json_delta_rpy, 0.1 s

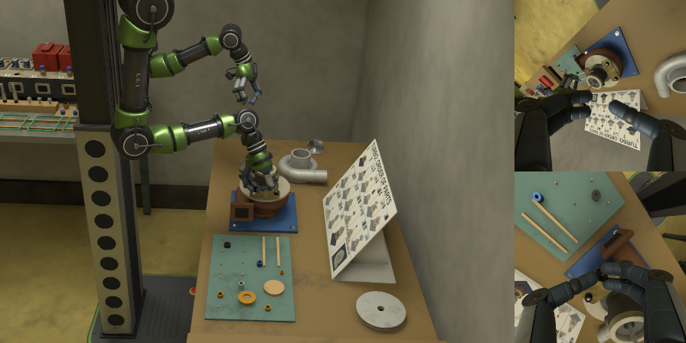R 380 -139 153, -5 4 -100, -79 61 6, 4, tips 0 -11 129, 12 9 131, -12 10 131. L 351 140 322, 13 -58 -81, 60 69 -40, 21, tips 0 19 129, 12 -18 131, -12 -19 130. Base. Camera 342 -1667 1184, 2 85 -53, 100 0 4

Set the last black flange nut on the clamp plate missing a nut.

{"right": {"position": {"x": -1.7, "y": 7.3, "z": -0.4}, "rotation": {"roll": -0.1, "pitch": 0.1, "yaw": 1.5}, "grip": 0.02}}
